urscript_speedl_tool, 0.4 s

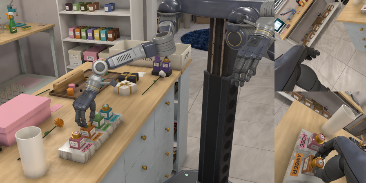R -230 636 1129, 0 100 -2, -60 -2 -80, 22, tips 15 27 124, 24 64 126, 7 66 125, -10 43 56, -22 42 51. L 350 387 972, 0 100 0, 75 0 66, 96, tips 15 12 123, 21 -106 124, 4 -106 125, -13 -107 122, -28 -104 102. Base. Camera 737, -1 40 91, 100 3 0

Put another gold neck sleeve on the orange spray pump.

speedl(in_tool([0.000, 0.000, -0.015, 0.00, 0.00, 0.00]), a=5) # right
rq_move(186) # right
set_thumb([-0.004, -0.044, 0.010]) # right
set_index([0.004, 0.024, 0.004]) # right
set_middle([0.001, 0.025, 0.007]) # right
set_ring([0.000, 0.000, 0.000]) # right
set_little([0.000, 0.000, 0.000]) # right
speedl(in_tool([0.000, 0.000, 0.000, 0.00, 0.00, 0.00]), a=5) # left
rq_move(0) # left
set_thumb([0.000, 0.000, 0.000]) # left
set_index([0.000, 0.000, 0.000]) # left
set_middle([0.000, 0.000, 0.000]) # left
set_ring([0.000, 0.000, 0.000]) # left
set_little([0.000, 0.000, 0.000]) # left
set_base([0.000, 0.000, 0.000])
